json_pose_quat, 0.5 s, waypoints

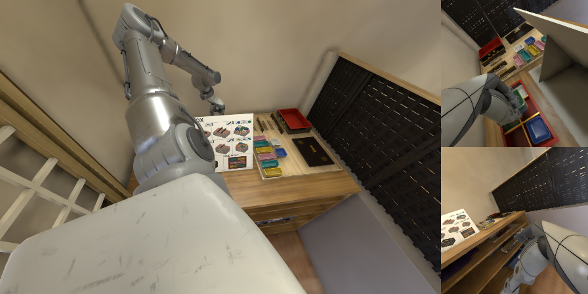R 137 -165 56, 0 85 -52, 99 8 14, 104, tips 9 -10 133, 25 112 135, 6 113 135, -11 113 131. L 360 721 150, -23 2 -97, -94 27 23, 0, tips 17 -42 135, 25 -57 134, 6 -56 133, -11 -43 71. Base. Head 64 48. Camera 84 74 692, 29 60 -75, 90 -43 0
{"right": {"position": [0.137, -0.165, 0.056], "rotation": [0.314, -0.565, -0.665, -0.374], "gripper": 0.104, "thumb": [0.009, -0.010, 0.133], "index": [0.025, 0.112, 0.135], "middle": [0.006, 0.113, 0.135], "ring": [-0.011, 0.113, 0.131]}, "left": {"position": [0.360, 0.721, 0.150], "rotation": [0.088, 0.601, -0.791, -0.080], "gripper": 0.000, "thumb": [0.017, -0.042, 0.135], "index": [0.025, -0.057, 0.134], "middle": [0.006, -0.056, 0.133], "ring": [-0.011, -0.043, 0.071]}, "base": [0.000, 0.000, 0.000], "head": [1.122, 0.844]}

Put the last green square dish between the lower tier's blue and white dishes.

{"right": {"position": [0.138, -0.165, 0.056], "rotation": [0.315, -0.565, -0.665, -0.374], "middle": [0.007, 0.113, 0.135]}, "left": {"position": [0.359, 0.721, 0.101], "rotation": [0.093, 0.565, -0.815, -0.091], "thumb": [0.019, -0.055, 0.131], "index": [0.024, -0.051, 0.131], "middle": [0.006, -0.049, 0.129]}}
